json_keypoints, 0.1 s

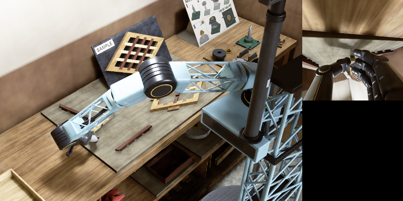R 546 561 74, 44 -63 -63, 89 39 23, 10, tips 0 -17 176, 30 9 176, 0 17 179, -30 7 176. Camera -730 1254 1450, 59 -49 -64, -64 -77 0
{"arm": {"points": [492.3, 637.5, 149.7, 532.1, 555.3, 70.3, 559.0, 567.3, 77.2], "thumb": [0.0, -16.7, 175.9], "index": [30.3, 9.2, 176.2], "middle": [0.0, 16.9, 179.4], "ring": [-30.3, 7.0, 176.4]}}

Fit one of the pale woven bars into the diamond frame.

{"arm": {"points": [500.5, 610.3, 148.9, 549.2, 531.5, 71.9, 566.8, 539.2, 77.7], "thumb": [0.0, -4.1, 170.8], "index": [30.3, 6.7, 175.2], "middle": [0.0, 1.0, 173.4], "ring": [-30.3, 5.4, 175.4]}}
